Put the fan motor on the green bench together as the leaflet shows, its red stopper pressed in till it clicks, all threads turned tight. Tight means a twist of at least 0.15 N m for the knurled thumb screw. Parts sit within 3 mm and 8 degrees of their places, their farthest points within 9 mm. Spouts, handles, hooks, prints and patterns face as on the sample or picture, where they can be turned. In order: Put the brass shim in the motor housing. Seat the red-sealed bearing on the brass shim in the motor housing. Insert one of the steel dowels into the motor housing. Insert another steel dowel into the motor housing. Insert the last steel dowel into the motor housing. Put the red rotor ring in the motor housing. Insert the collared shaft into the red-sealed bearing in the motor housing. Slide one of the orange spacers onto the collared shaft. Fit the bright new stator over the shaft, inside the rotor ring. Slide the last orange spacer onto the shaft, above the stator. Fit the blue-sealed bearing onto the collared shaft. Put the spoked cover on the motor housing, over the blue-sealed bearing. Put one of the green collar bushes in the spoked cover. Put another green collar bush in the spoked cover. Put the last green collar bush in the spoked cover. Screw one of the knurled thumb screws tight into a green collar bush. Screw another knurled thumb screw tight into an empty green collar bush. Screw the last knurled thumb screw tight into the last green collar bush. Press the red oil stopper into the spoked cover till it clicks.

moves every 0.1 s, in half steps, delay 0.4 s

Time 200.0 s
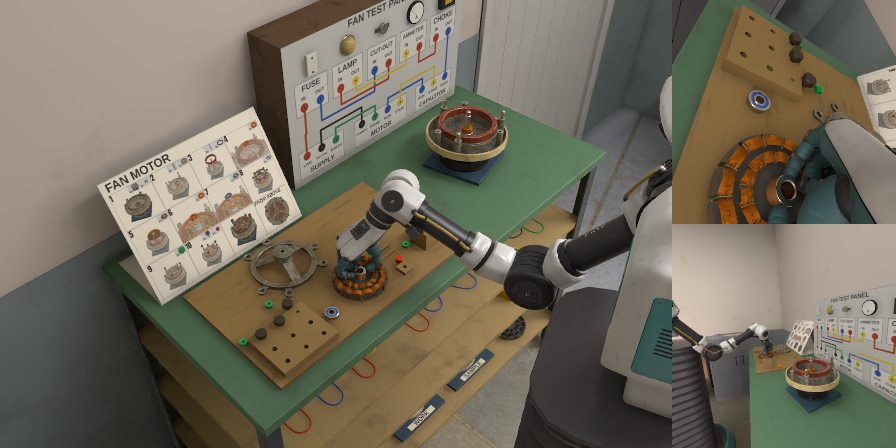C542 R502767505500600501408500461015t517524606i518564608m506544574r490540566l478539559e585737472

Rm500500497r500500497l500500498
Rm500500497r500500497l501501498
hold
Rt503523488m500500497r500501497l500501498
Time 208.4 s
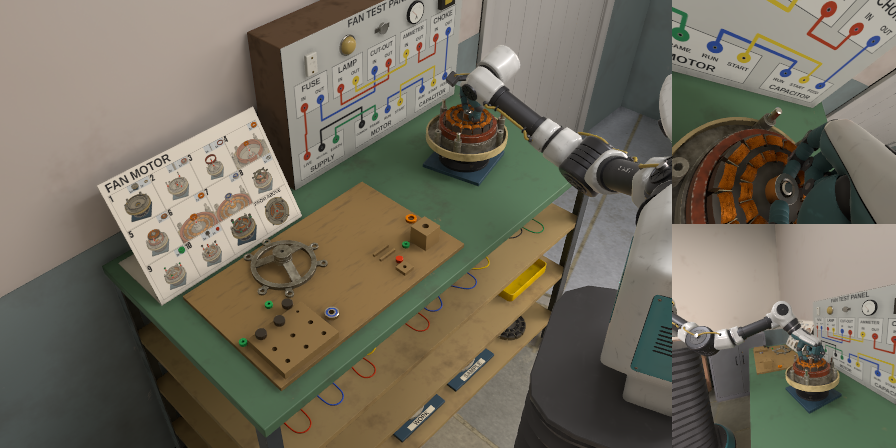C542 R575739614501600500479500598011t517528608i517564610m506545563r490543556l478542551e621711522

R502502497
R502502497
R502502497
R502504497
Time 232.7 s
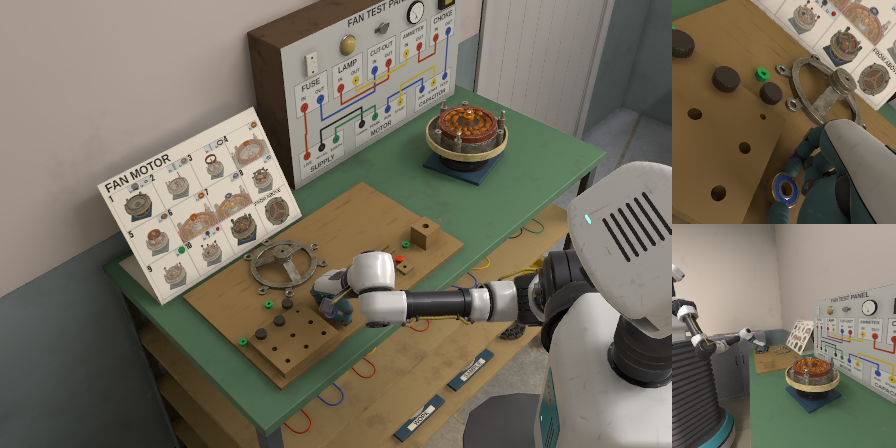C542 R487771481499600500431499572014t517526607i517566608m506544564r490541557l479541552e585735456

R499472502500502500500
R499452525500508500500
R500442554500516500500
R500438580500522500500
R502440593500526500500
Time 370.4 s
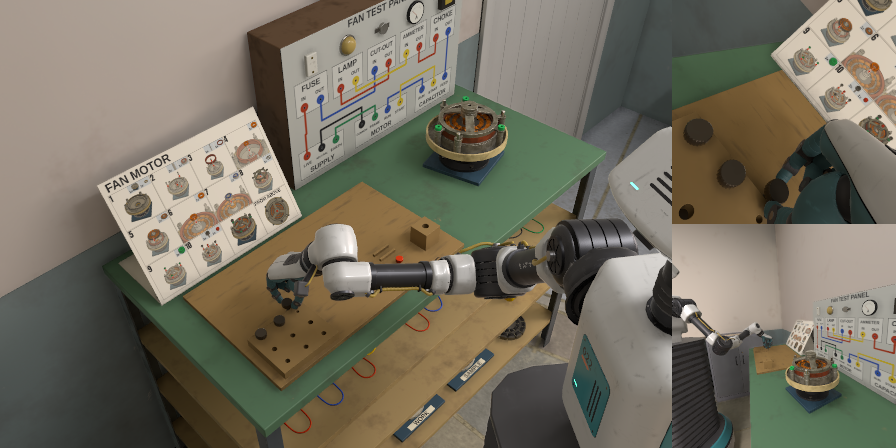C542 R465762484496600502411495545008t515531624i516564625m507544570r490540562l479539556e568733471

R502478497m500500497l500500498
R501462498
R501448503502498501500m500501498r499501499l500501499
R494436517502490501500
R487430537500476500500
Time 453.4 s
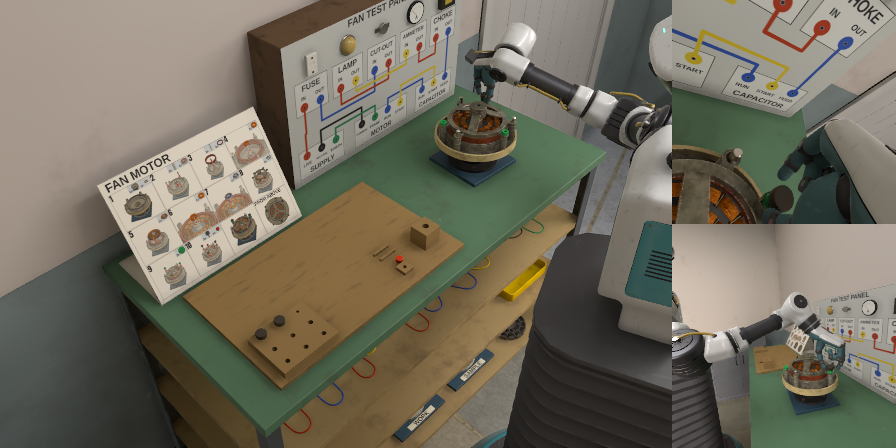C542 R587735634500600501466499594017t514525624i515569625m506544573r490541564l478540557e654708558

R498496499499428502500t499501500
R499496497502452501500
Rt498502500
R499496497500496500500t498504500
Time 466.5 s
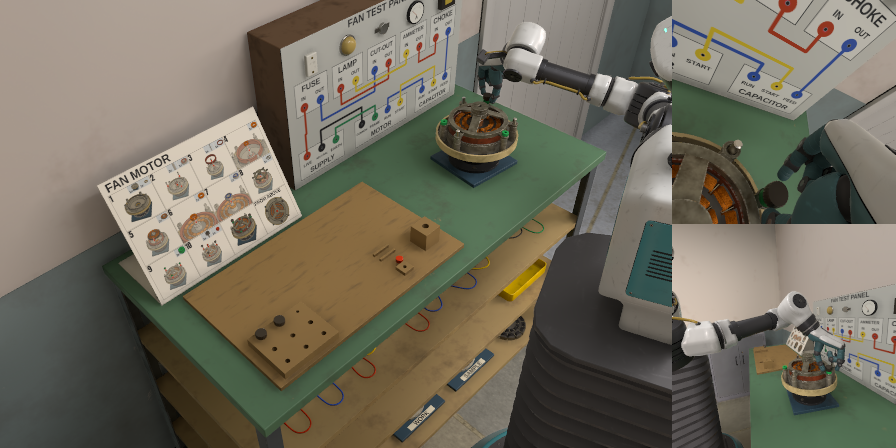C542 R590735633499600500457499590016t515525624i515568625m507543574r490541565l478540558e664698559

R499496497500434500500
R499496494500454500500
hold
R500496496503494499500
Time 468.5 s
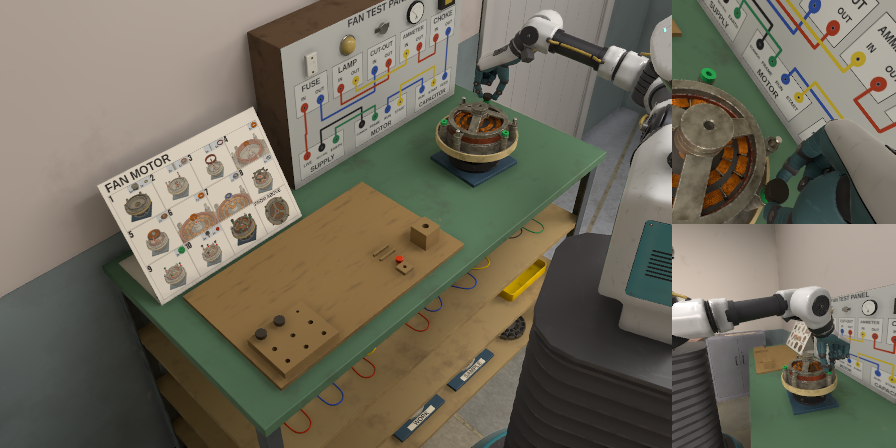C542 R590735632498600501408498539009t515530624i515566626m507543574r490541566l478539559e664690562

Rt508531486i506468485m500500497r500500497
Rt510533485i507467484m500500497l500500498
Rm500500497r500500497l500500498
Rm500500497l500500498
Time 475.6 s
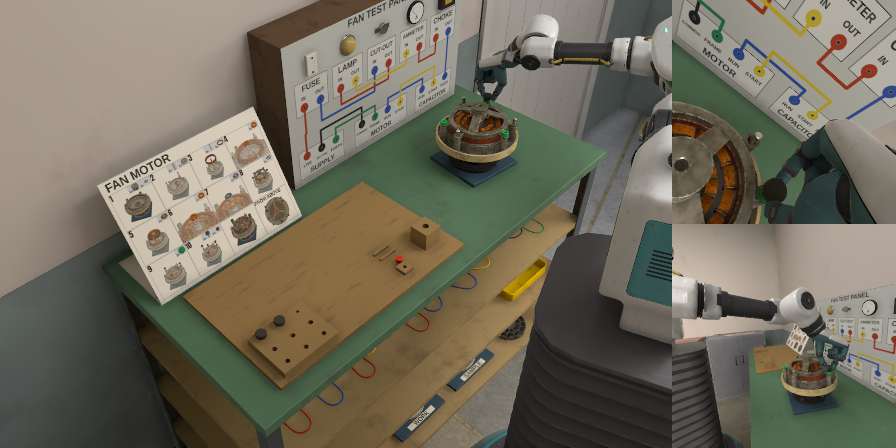C542 R590735633499600501428499570007t515532624i516562625m507544563r490543556l478541551e669676562

hold
hold
R500496496500500500500
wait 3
Rt511525490i504478492
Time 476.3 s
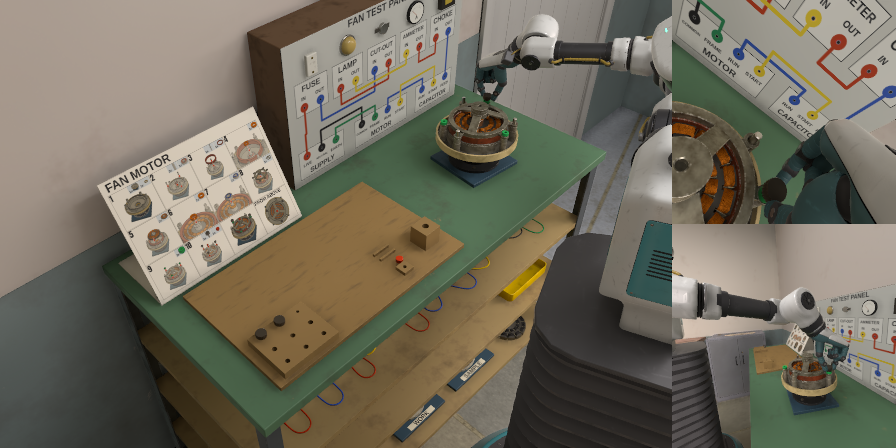C542 R590735633499600501428499570007t515532624i516562625m507544563r490543556l478541551e669676562

Rt503507498i500493498
Rt500499500i499501500
Rt500497500i499503500
Rt501495500i500505500m500500501r500500501
Rt502493500i500507500m500499505r500499502l500499501
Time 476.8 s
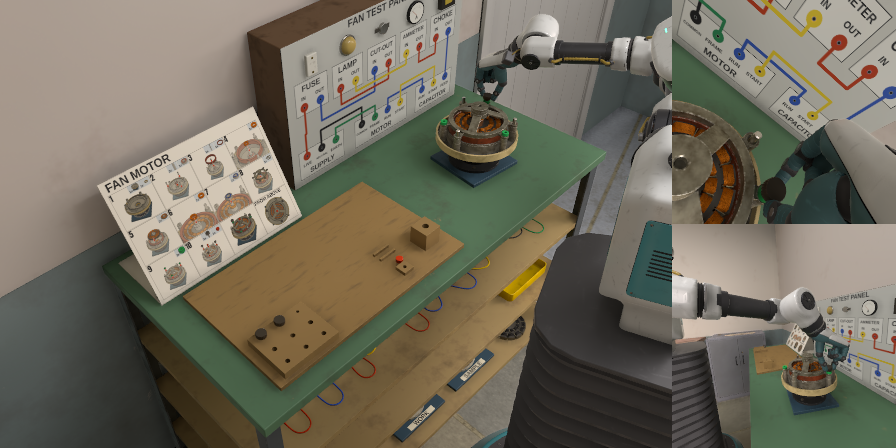C542 R590735633499600501428499569007t516532624i517563626m507544563r490543556l478541551e669676562

Rt501495500i499504500m500498507r500498506l501498505
Rt499498500m499499507r500499504l501499504
Rt499501500i499499499m499500506r500499507
Rm500500502r500499505l501499503
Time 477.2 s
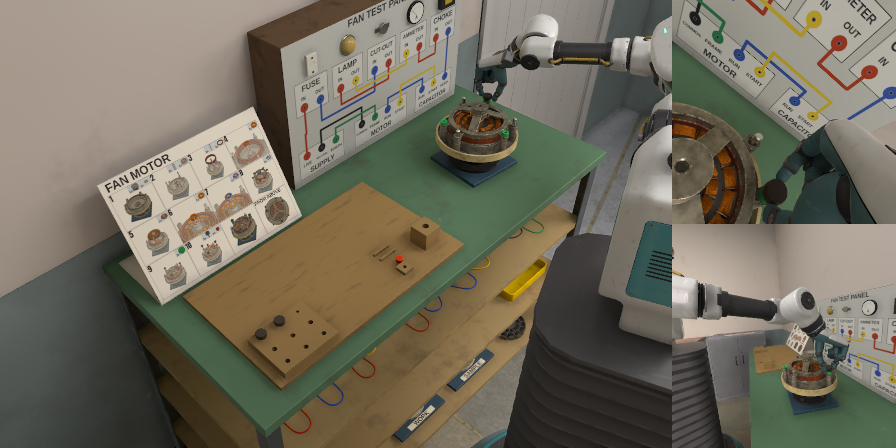C542 R590735633498600501428498570014t515527624i516567626m507544564r490543556l478541551e669676562

R500494496500498500500i500499500m500500502
R497488493500492500500m500501502l500499503
R497480493500484500500r500500501l500500502
R500474496500478500500
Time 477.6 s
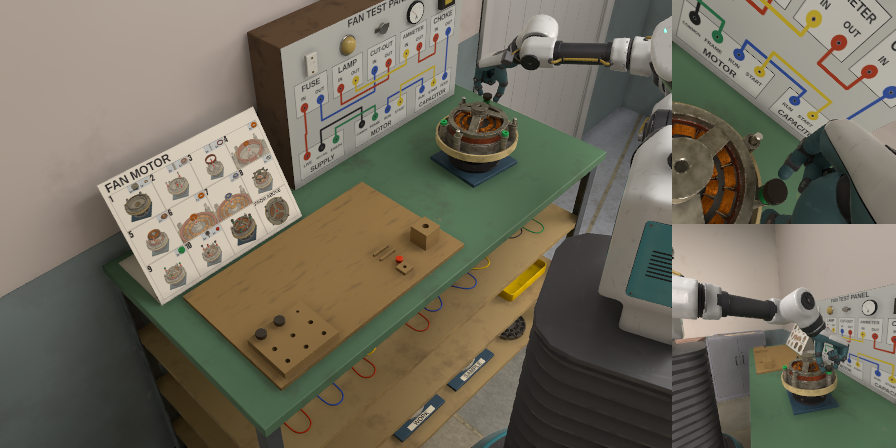C542 R590735633498600500428499570018t515524624i515570625m506543572r490541563l478540555e669676562

R499470494500474500500
R486472489502476501500
R471474482500480500500
R460476480501484498500
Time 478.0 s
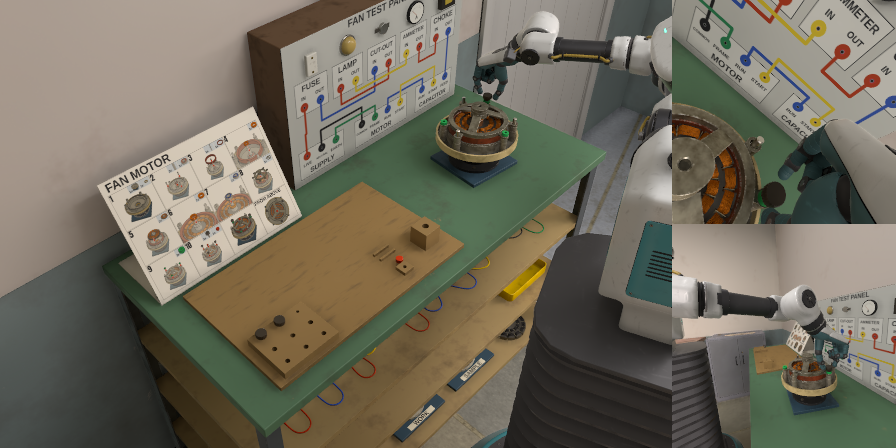C542 R590733632498600500425498566017t515524624i515570626m506543574r490540566l478539559e669677562

R453476478500484500500
R453476478500484500500
R454474479500484500500
R462478481500486500500
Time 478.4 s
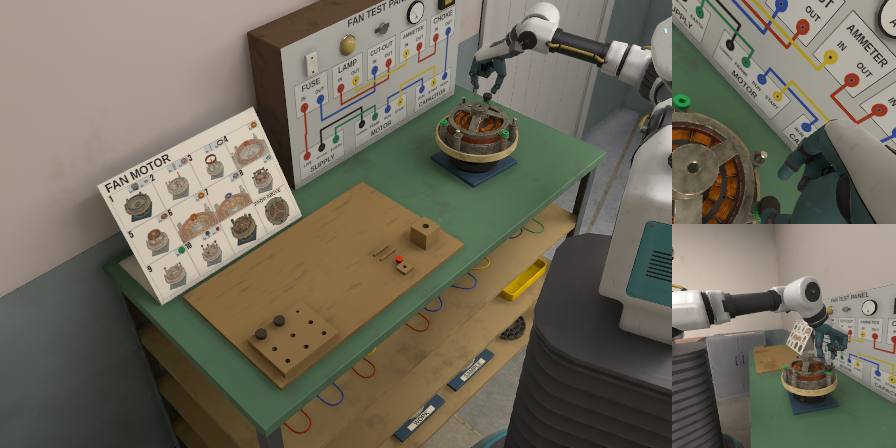C542 R586728631498600500414498551017t515524624i515570626m506544574r490540566l479539559e666686562

R472482485500490500500t500498500i500502500
R486482492
R496478495i500501500
R502474497
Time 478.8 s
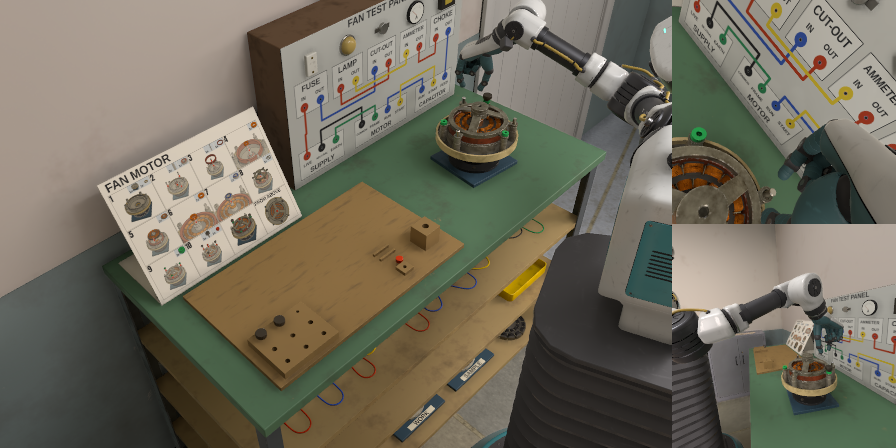C542 R576723627498600500409498541017t515524624i515570626m506544574r490540566l479539559e654698562

R502476497
R502484497
hold
R499494497
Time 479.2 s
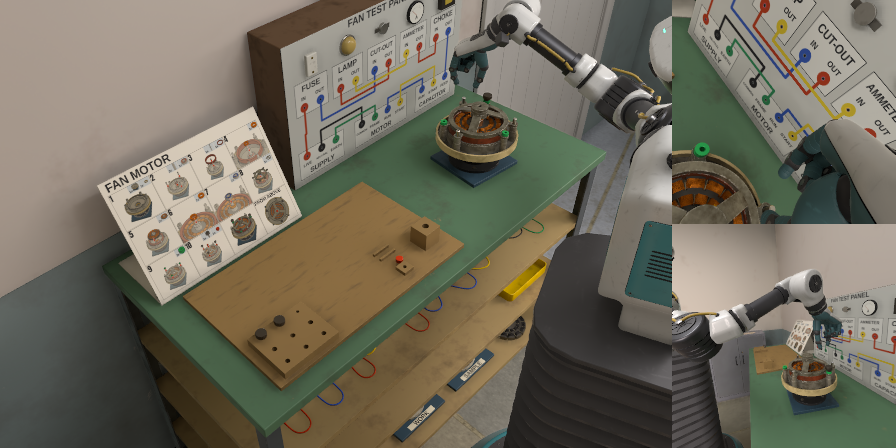C542 R574720626498600500408498539020t515523624i515571626m506544574r490540566l479539559e648701562

hold
hold
B500503503
B501511513
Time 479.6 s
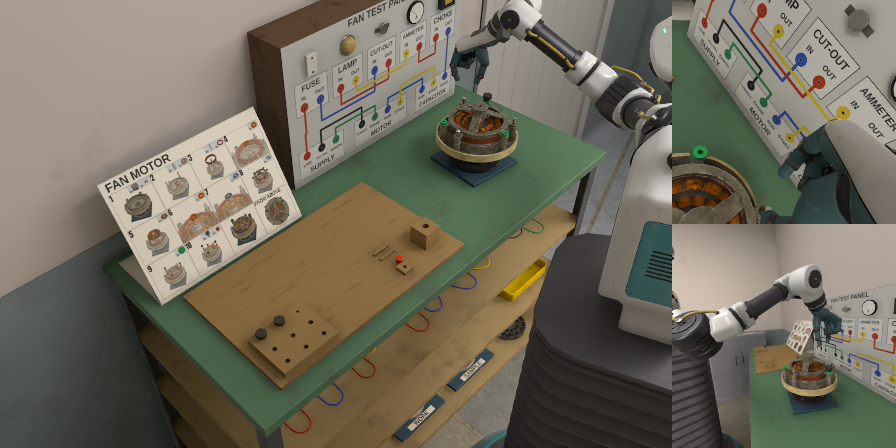C542 R574718626498600500408498539020t515522624i515571626m506544574r490540566l479539559e647700563

B501523528
B501535543
B501546555
R498494492503500499500 B502554565
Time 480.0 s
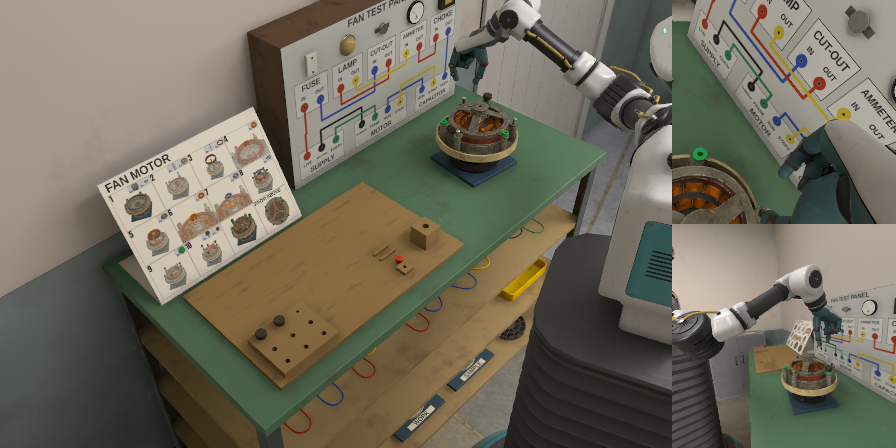C542 R573718626498600500408498538020t515522624i515571626m506544574r490540566l479539559e646700562

B501559571
B501561574
B500560573
B500557571
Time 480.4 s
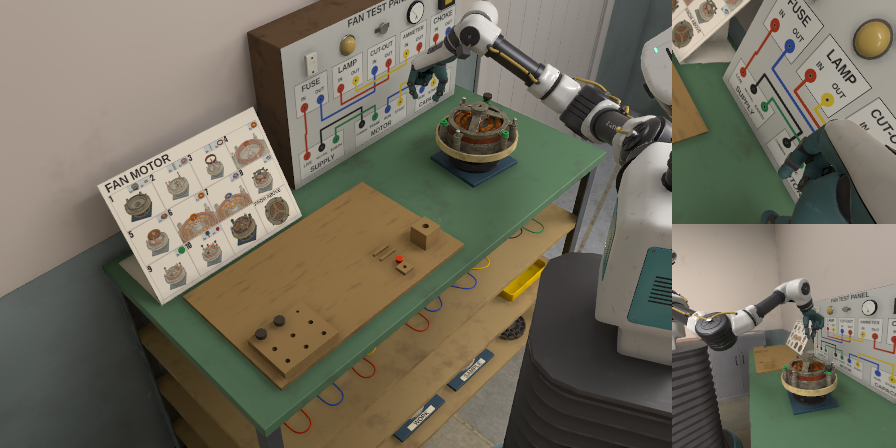C542 R540718602498600500403498525020t515522624i515571626m506544574r490540566l479539559e626700552

B501552564
B501543553
B501533541
B501522527
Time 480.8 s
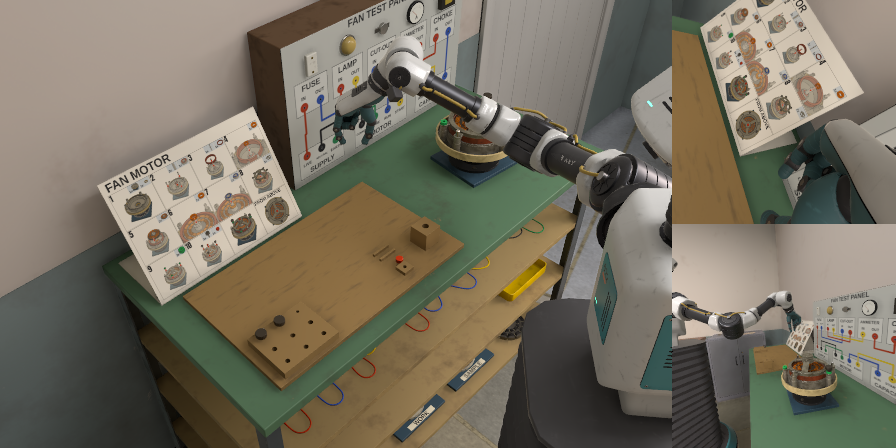C542 R497718557498600500400498504020t515522624i515571626m506544574r490540566l479539559e593700528

R505498503 B501510512
hold
hold
hold
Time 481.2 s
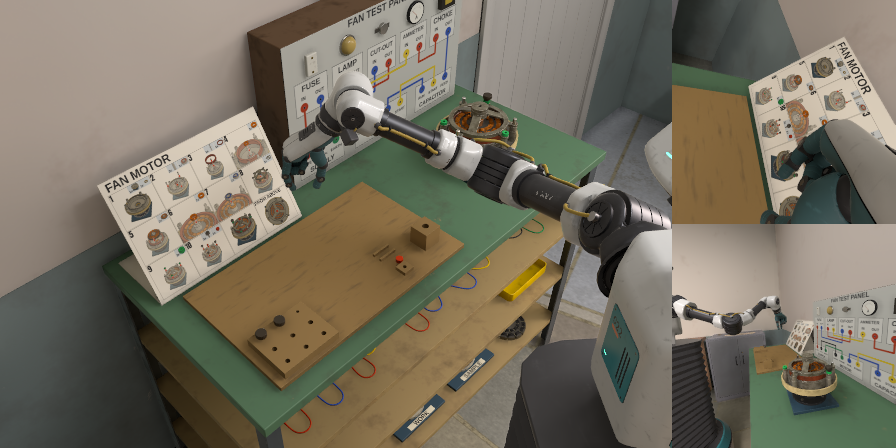C542 R475717524498600500401498490020t515522624i515571626m506544574r490540566l479539559e571700504

hold
hold
hold
hold
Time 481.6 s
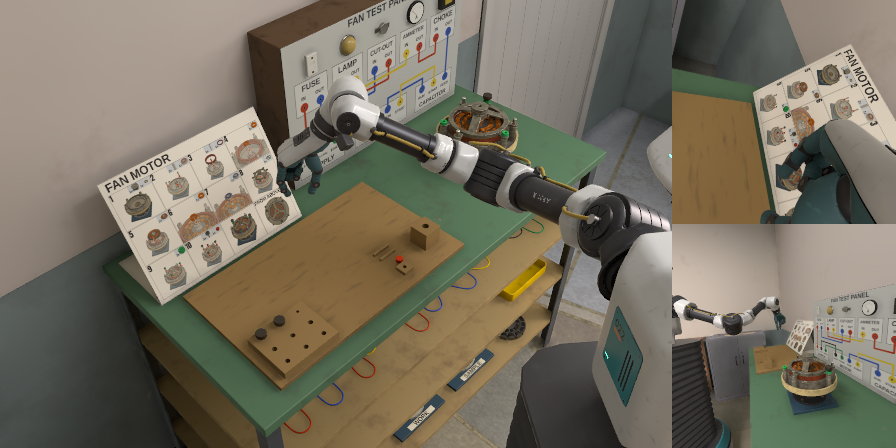C542 R473718521498600499401498488020t515522624i515571626m506544574r490540566l479539559e568700501

hold
hold
hold
R499502486
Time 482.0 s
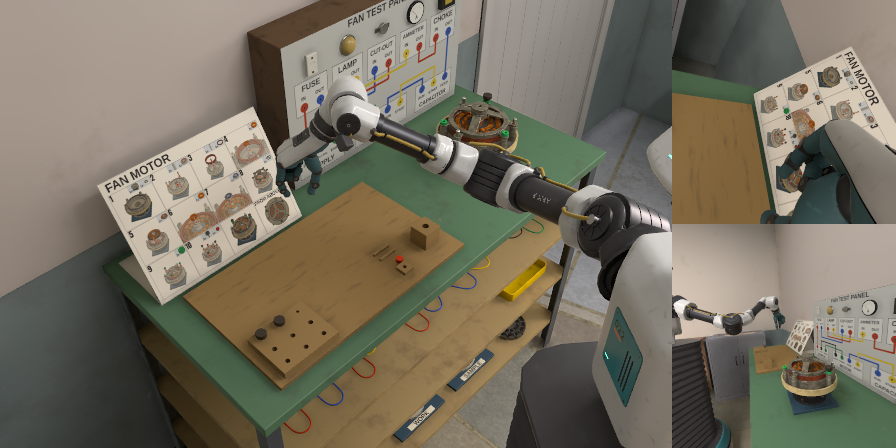C542 R473718519498600500401498488020t515522624i515571626m506544574r490540566l479539559e568700501

R497512475
R492530453500502500500
R486546435
R480558417501504503500
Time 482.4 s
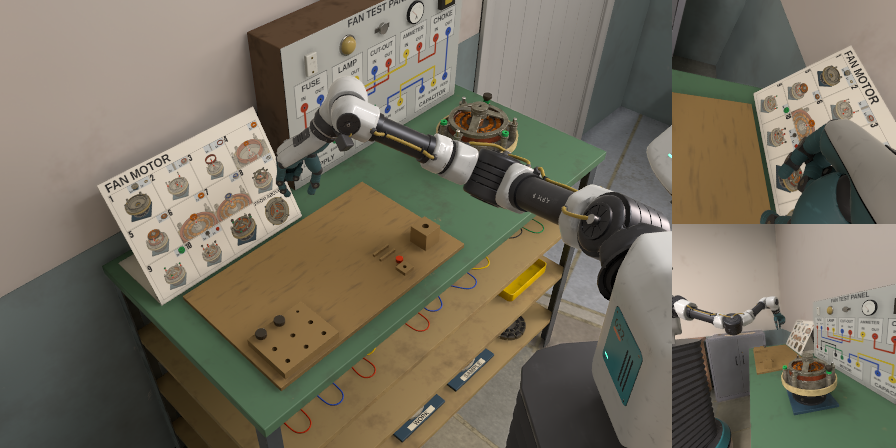C542 R473718520498600500401498488020t515522624i515571626m506544574r490540566l479539559e568700501

R479560412
R478562409501504503500
R478564409
R478564409499504502500
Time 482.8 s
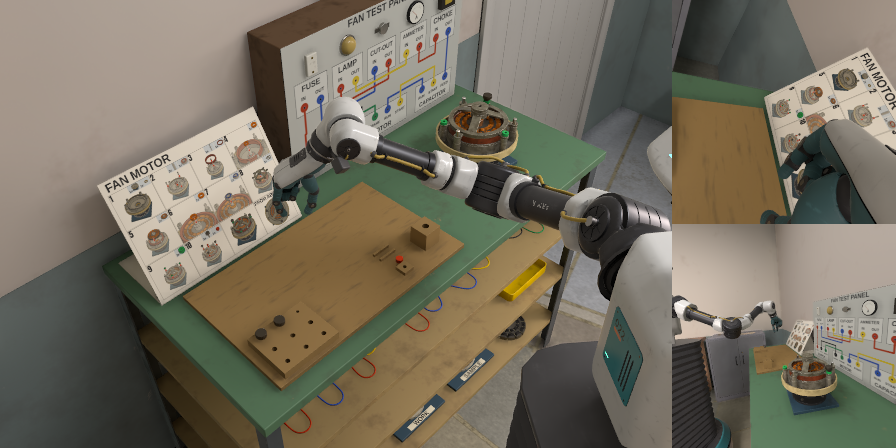C542 R470725509498600500401498489020t515522624i515571626m506544574r490540566l479539559e568705499

R479562412
R480558417501504503500
R483552424
R488538443
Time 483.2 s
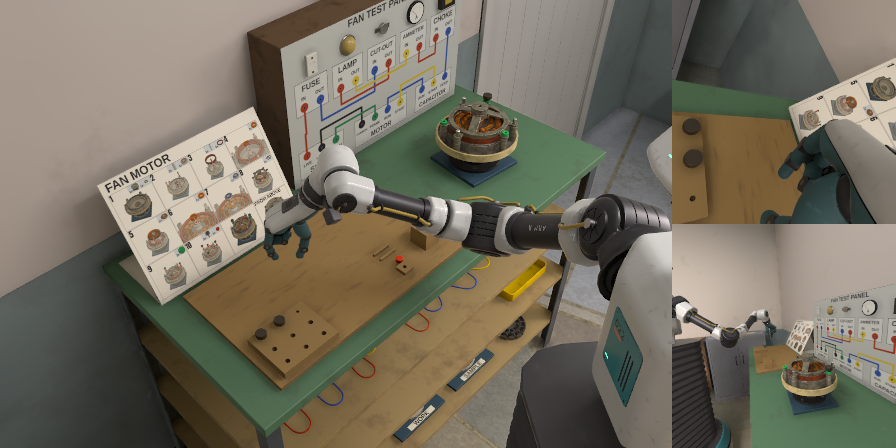C542 R466739491496600500400496492020t515522624i515571626m506544574r490540566l479539559e566720488

R492522463
R498508485
R501500494
hold
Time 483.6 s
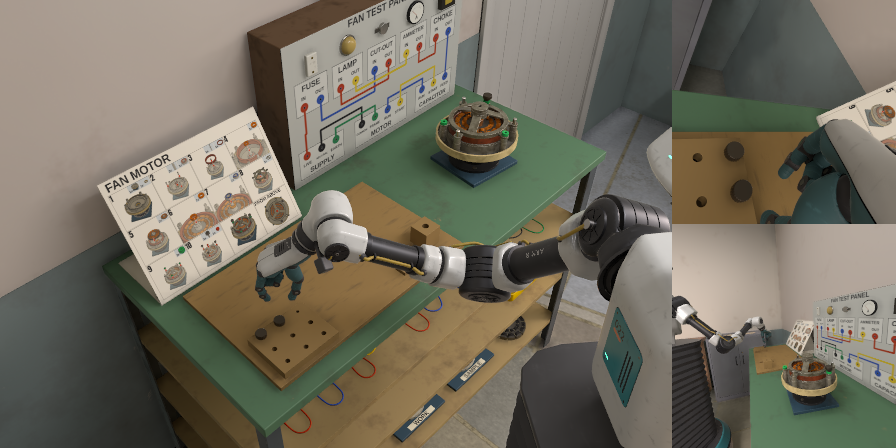C542 R462751475495600500400495494020t515522624i515571626m506544574r490540566l479539559e562733471

hold
hold
hold
R499496497
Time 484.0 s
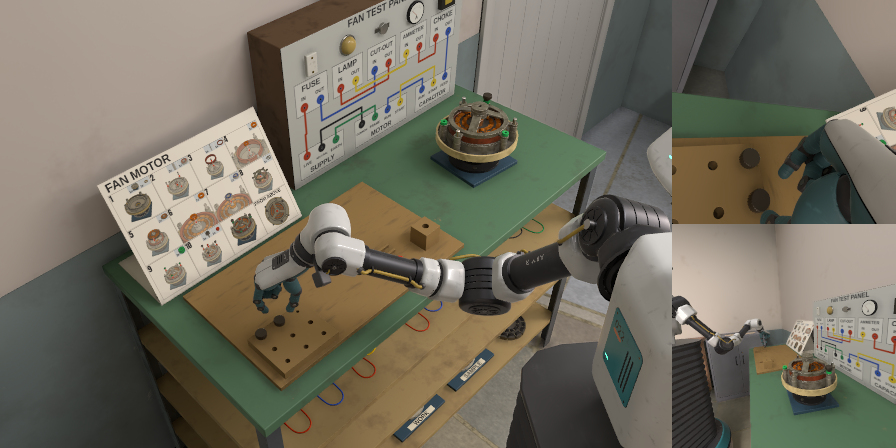C542 R461754472495600500400495494020t515522624i515571626m506544574r490540566l479539559e561735465

hold
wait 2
R503506499500502500500
R506516499
R507526497
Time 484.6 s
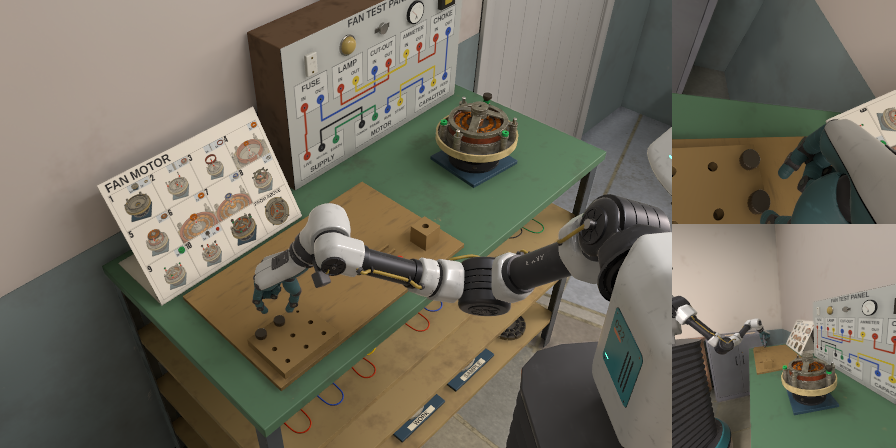C542 R461754472495600500400495494020t515522624i515571626m506544574r490540566l479539559e561735465

R506528499
R504528498
R503520499
R501510498499500502500
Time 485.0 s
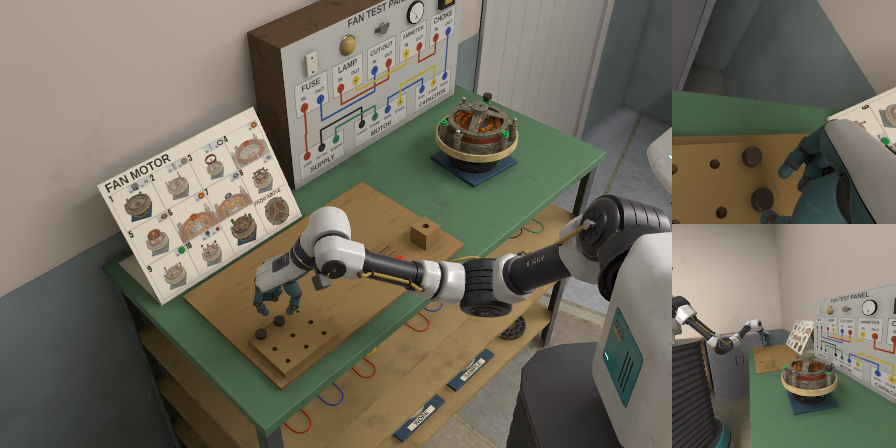C542 R461756472495600500400495495020t515522624i515571626m506544574r490540566l479539559e562736465

hold
hold
Rt500505500i500494500
hold
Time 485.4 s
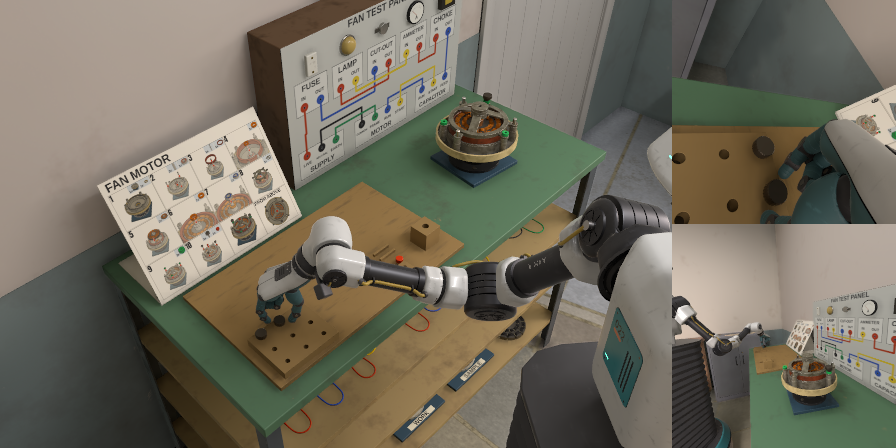C542 R461762472495600500400495495020t515522624i515571626m506544574r490540566l479539559e563737464

Ri500494500
Rt500504500i500494500
Ri500494500
Rt500501500i500498499
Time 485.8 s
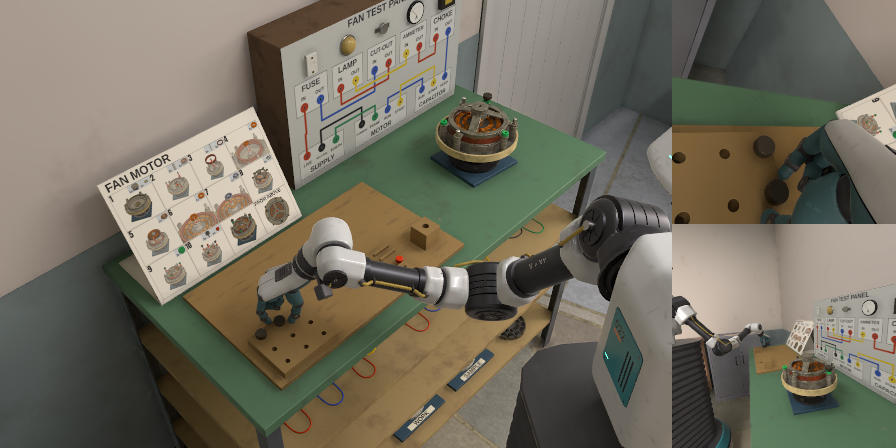C542 R461762472495600499400495495016t515525624i515568626m506544574r490540566l479539559e564738464

Rt500504499i501494498m500500499r500500499
Rt501510497i502489496m500500497r500500497l500501498
Rt501514496i502485495l501500497
Rm500500497r500500497l501501497
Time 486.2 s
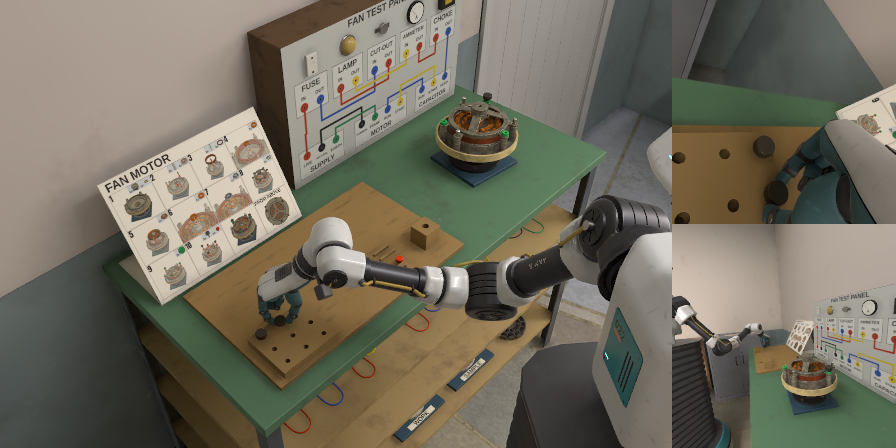C542 R461762472494600499400494495011t515528624i515563626m506544574r490540566l479539559e564738464

Rt501514496m500500497r500500497l501501498
Rm500500497r500500497l501501498
Rm500500497r500500497l500500498
hold
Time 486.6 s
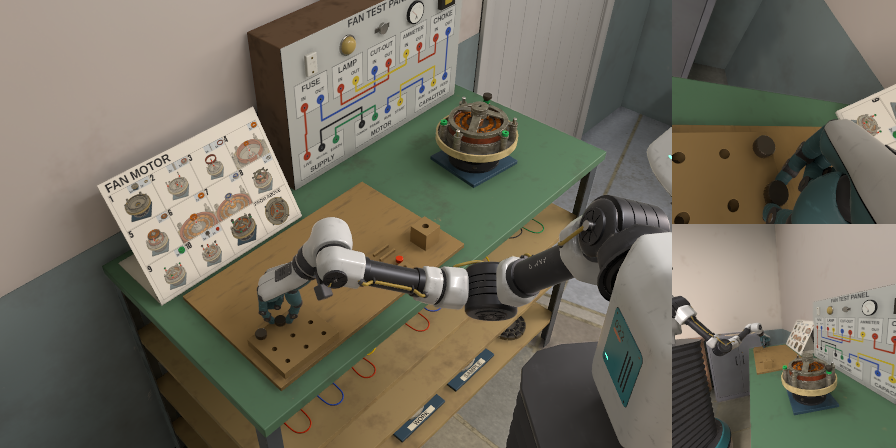C542 R461762472495600499400495495009t515529624i515562625m506544572r490540564l479539557e564738464

R502488497m500500497r500501497l500500498
R502478497
R503462499m500500497r500501498l500501498
R503448502500498500500
R505440510500488500500m500501497r500501498
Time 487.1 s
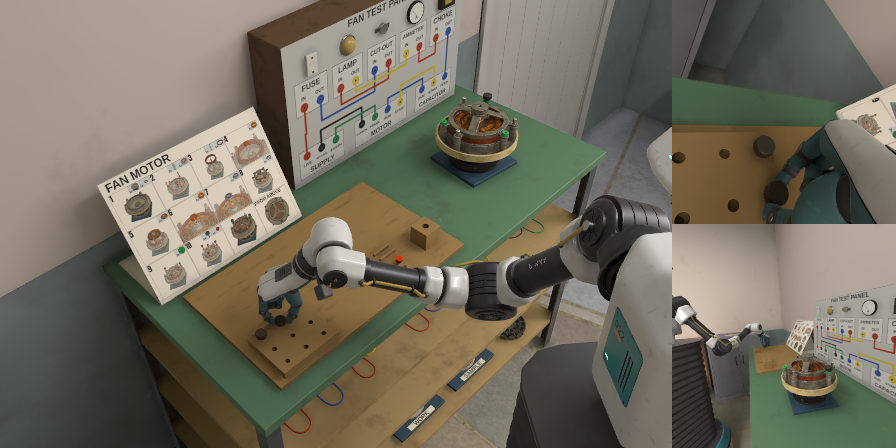C542 R461762472495600499400494495009t515529624i515562625m507544568r490540560l479540554e564738464

R512442522500476500500
R516448531501466498500
R517452534500462500500
R517454534500462500500
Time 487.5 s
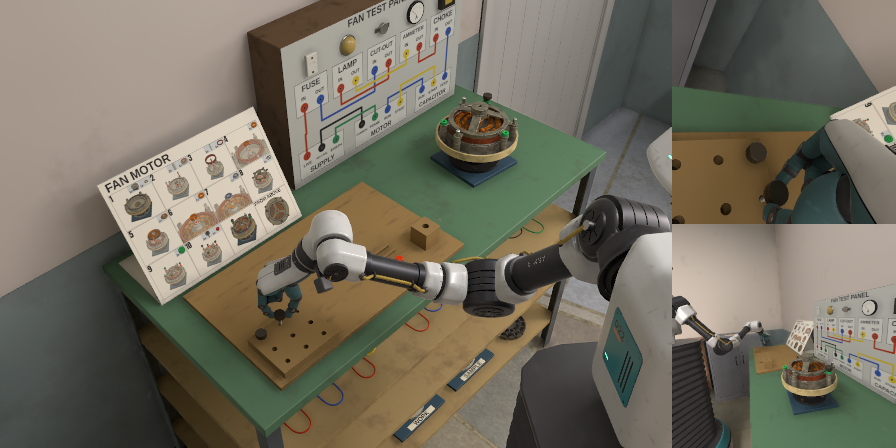C542 R461756472494600499400494494009t515529624i515562625m507544565r490541557l478541552e563736466

R519456535498464499500
R517456534498464499500
R517456534500462500500
R517458534500462500500
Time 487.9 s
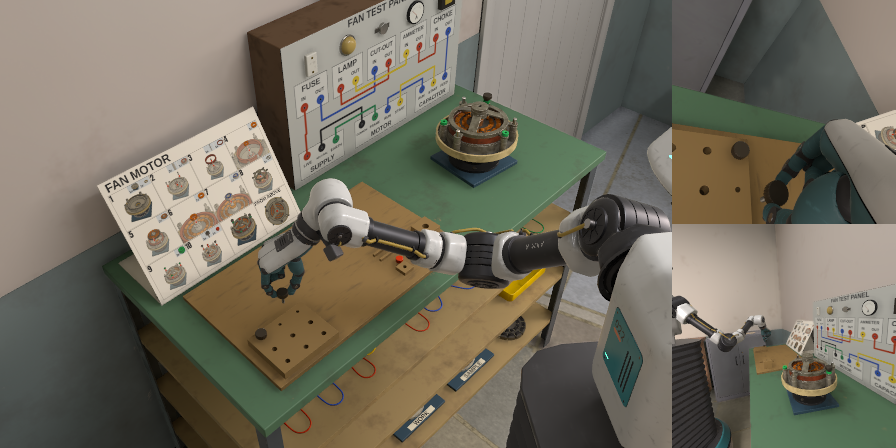C542 R464746478495600499404495474009t515529624i515562625m507545563r490542556l478541551e563728478

R517456534500464500500
R517454534499464502500
R517456534499462502500
R516460531500466500500
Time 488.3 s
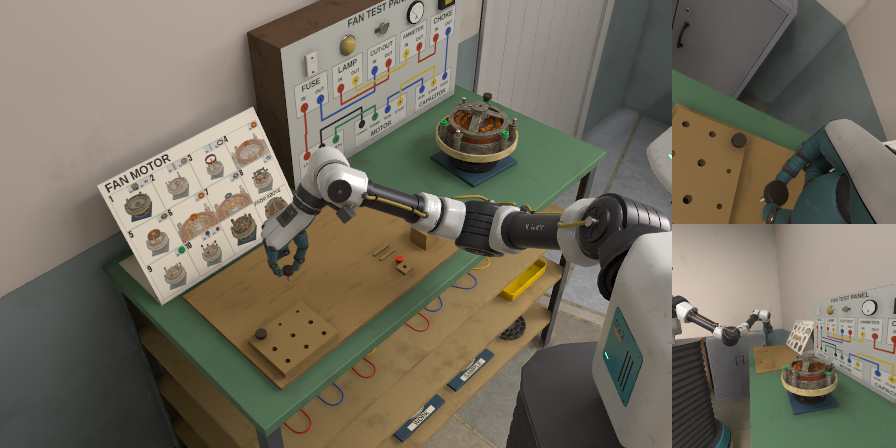C542 R467738485496600497414495450009t515529624i515562625m507545562r490542556l478541551e562718488

R512470522500474500500
R510480511500484500500
hold
hold
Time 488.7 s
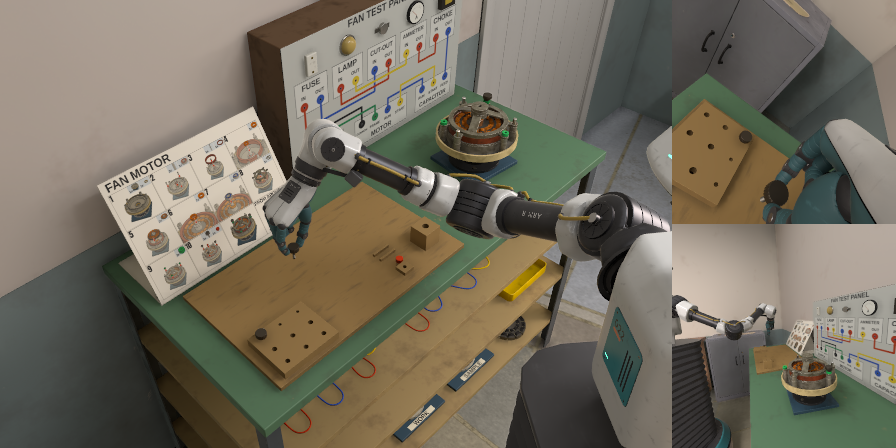C542 R470730493496600496430494429009t515529624i515562625m507545562r490542556l478541551e558709491

R503496499
hold
hold
hold
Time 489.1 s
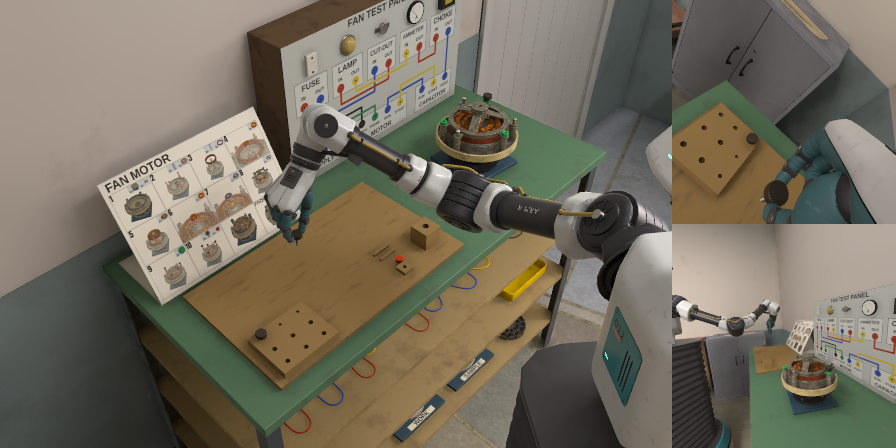C542 R471726496497600495440494420009t515529624i515562625m507545562r490542556l478541551e554705491

B499499500
B497496500
B494494500
B492491500
B490488500
B487485500
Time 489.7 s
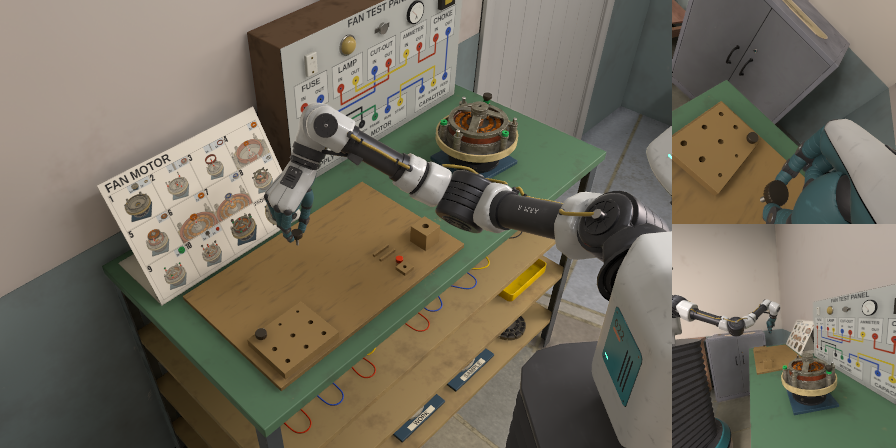C542 R471726497497600495440494420009t515529624i515562625m507545562r490542556l478541551e554705491

B485483500
B483481501
B481479501
B479477500
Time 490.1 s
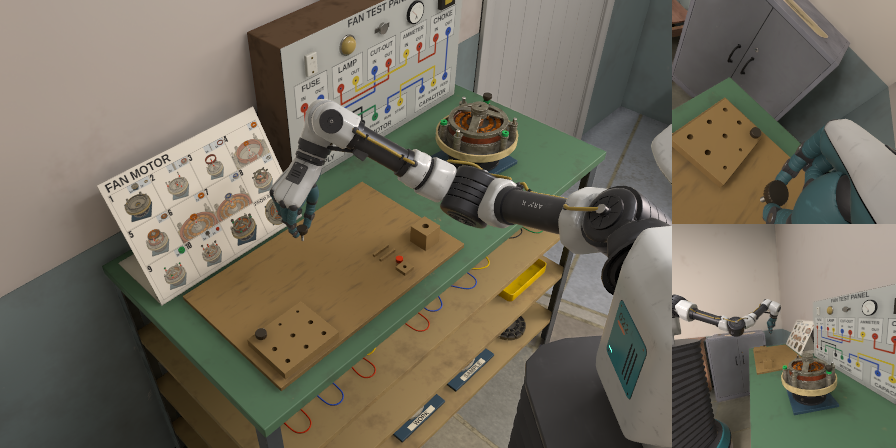C542 R474726500497600495440494420009t515529624i515562625m507545562r490542556l478541551e557705495

B478475500
B477473500
B475471500
B473469500
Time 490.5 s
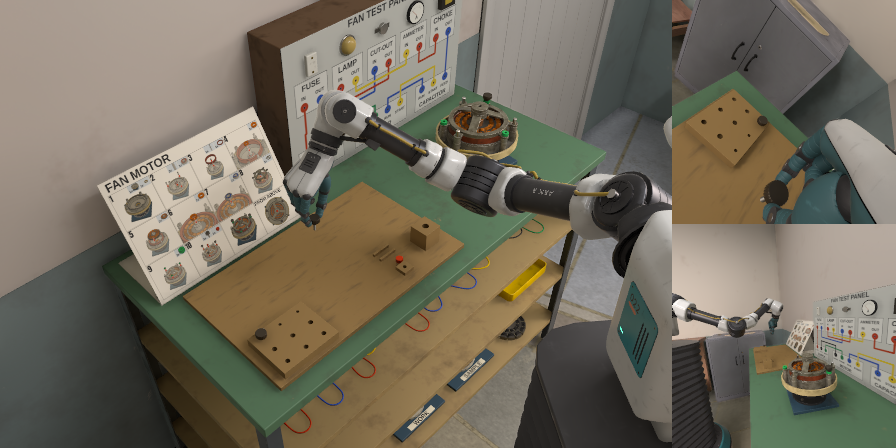C542 R480726507497600495440494420009t515529624i515562625m507545562r490542556l478541551e564705503

B471468501
B470467501
B470466500
B469465500
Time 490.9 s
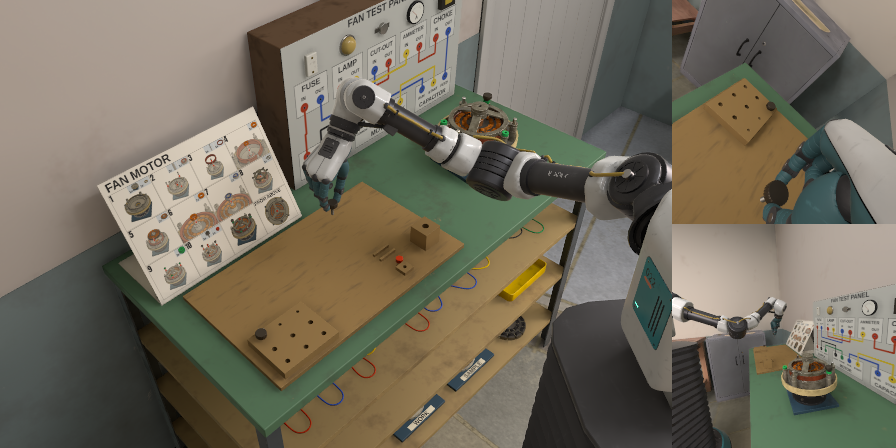C542 R490726521497600495440494420009t515529624i515562625m507545562r490542556l478541551e573705515

R500496496 B468464500
B468464501
B468463501
B467463501
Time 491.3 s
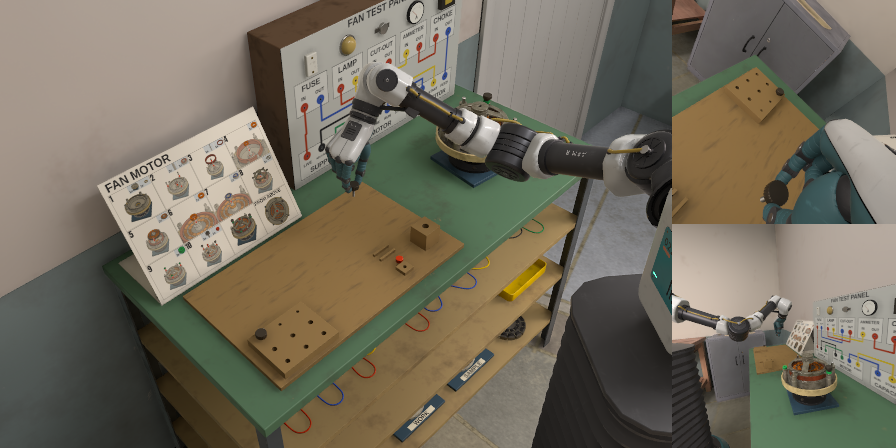C542 R502726535497600495440494420009t515529624i515562625m507545562r490542556l478541551e585705530

B468463500
B468464500
B468464500
B469465501
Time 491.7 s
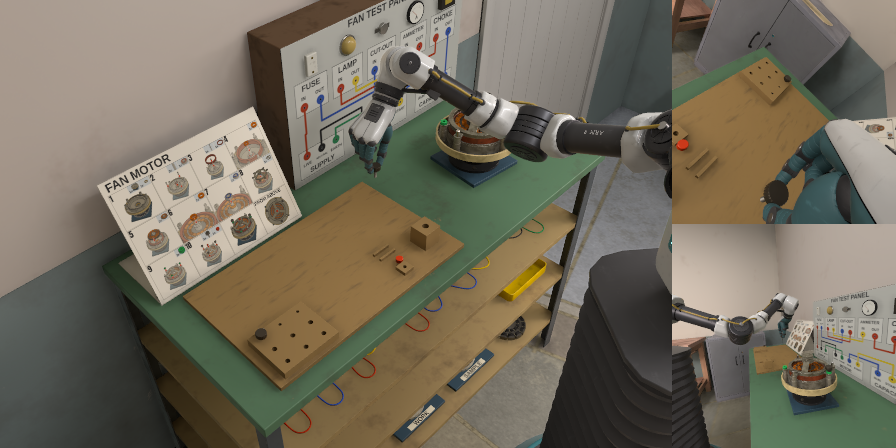C542 R514726551497600495440494420009t515529624i515562625m507545562r490542556l478541551e597705546

B470465501
B471467500
B472468500
B473470500
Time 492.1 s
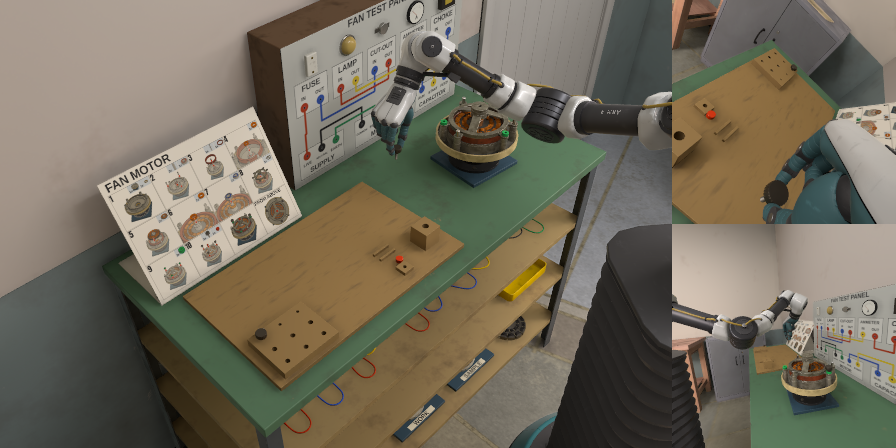C542 R525726565497600495440494420009t515529624i515562625m507545562r490542556l478541551e610705562

B475471501
B476473500
B477475500
B479477500
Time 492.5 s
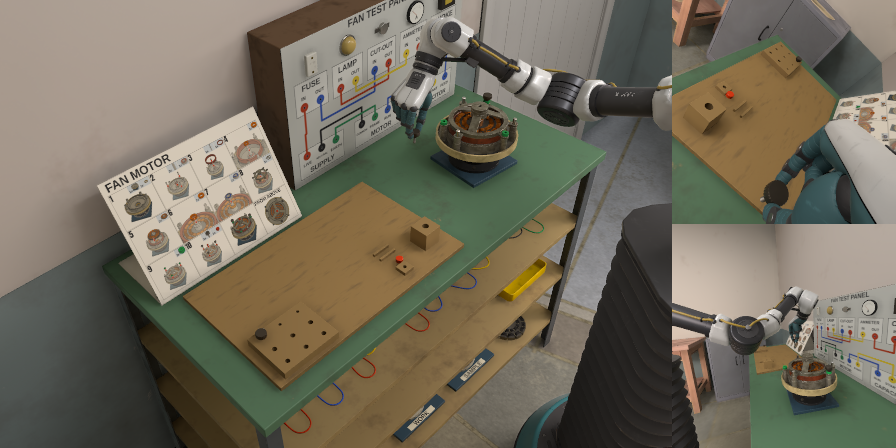C542 R538726582497600495440494420009t515529624i515562625m507545562r490542556l478541551e621705577

B481478501
B484481500
B486484500
B488486500
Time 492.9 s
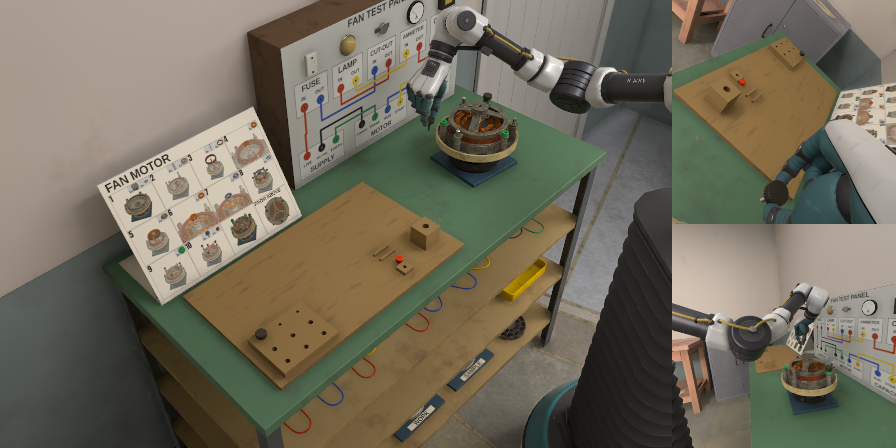C542 R548726595497600495440494420009t515529624i515562625m507545562r490542556l478541551e631705589

B490489500
B492491500
B494494500
B497496500
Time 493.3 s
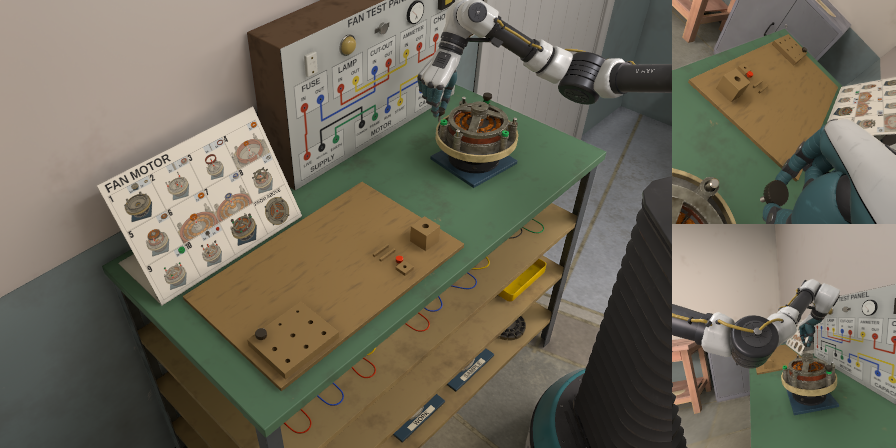C542 R555726603497600495440494420009t515529624i515562625m507545562r490542556l478541551e638705598

hold
hold
hold
hold
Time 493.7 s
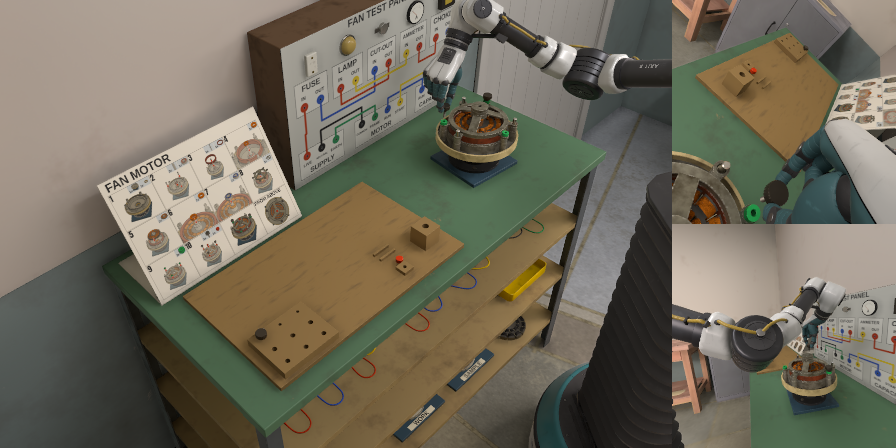C542 R558726607497600495440494420009t515529624i515562625m507545562r490542556l478541551e641705603

hold
hold
R503500499
R502504501501500498500t500514496i502487496r499501500l500501499
